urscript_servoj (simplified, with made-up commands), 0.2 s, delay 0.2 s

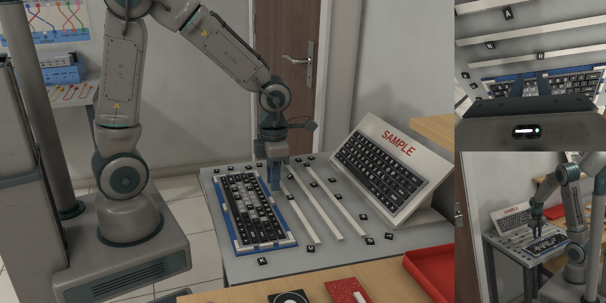R joints 0 8 -22 128 4 45 -7, 397 -124 44, 0 0 -100, -31 -95 0, 26. Torso joints 345. Base. Camera -25 -799 518, 37 82 -44, 90 -43 -5
servoj([-0.0031, 0.1324, -0.3811, 2.2327, 0.0728, 0.7835, -0.1150])
rq_move(194)
set_torso([0.345])
set_base([0.000, 0.000, 0.0000])

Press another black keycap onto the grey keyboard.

servoj([0.0644, 0.2309, -0.3968, 2.1235, 0.1316, 0.8031, -0.2020])
set_base([0.000, 0.000, -0.0005])
